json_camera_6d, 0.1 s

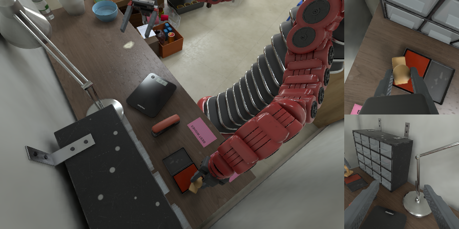R -131 -297 582, -28 95 -16, -96 -27 10, 80. L 91 235 567, -28 60 75, -86 -51 9, 30. Camera 706, 4 -44 -90
{"right": {"position": [-0.131, -0.297, 0.582], "rotation": [-0.047, -0.184, -0.982, -0.959, -0.267, 0.096], "gripper": 0.080}, "left": {"position": [0.091, 0.235, 0.567], "rotation": [-0.437, 0.612, -0.659, -0.856, -0.509, 0.095], "gripper": 0.030}}

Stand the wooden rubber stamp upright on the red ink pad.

{"right": {"position": [-0.131, -0.297, 0.582], "rotation": [-0.046, -0.185, -0.982, -0.959, -0.267, 0.095], "gripper": 0.080}, "left": {"position": [0.082, 0.227, 0.572], "rotation": [-0.589, 0.520, -0.619, -0.745, -0.646, 0.166], "gripper": 0.025}}
